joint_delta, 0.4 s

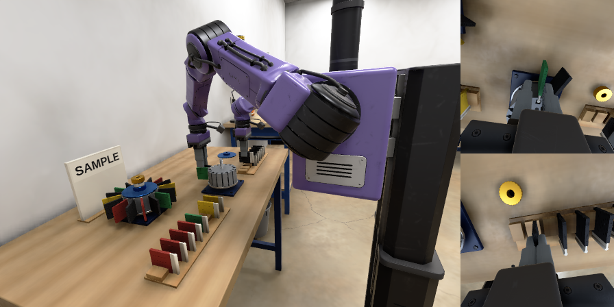R joints 114 63 58 117 -57 -91 68, 448 -260 930, 0 0 -100, 16 -99 0, 5. L joints 127 -12 36 74 -6 -68 72, 525 -39 952, 0 0 -100, 14 -99 0, 19. Torso joints 749. Base. Camera 13 627 1231, 48 -83 -29, -88 -48 -7

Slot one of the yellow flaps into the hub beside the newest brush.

R497305576405604473507495 L627615482763435618477500 B500500500
